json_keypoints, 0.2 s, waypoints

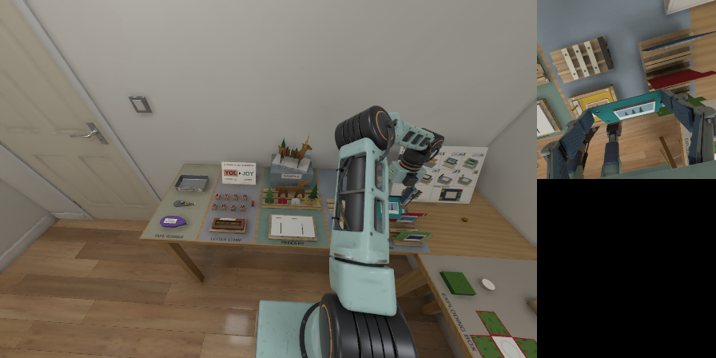R 497 -340 182, -6 0 -100, -1 -100 0, 119. Base. Camera 1 139 781, 71 3 -71, 5 -100 0
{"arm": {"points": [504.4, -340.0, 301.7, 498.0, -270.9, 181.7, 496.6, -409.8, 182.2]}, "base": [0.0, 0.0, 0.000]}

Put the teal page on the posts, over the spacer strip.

{"arm": {"points": [531.3, -291.5, 259.2, 487.6, -225.7, 147.3, 487.4, -357.6, 147.6]}, "base": [0.0, 0.1, 0.000]}
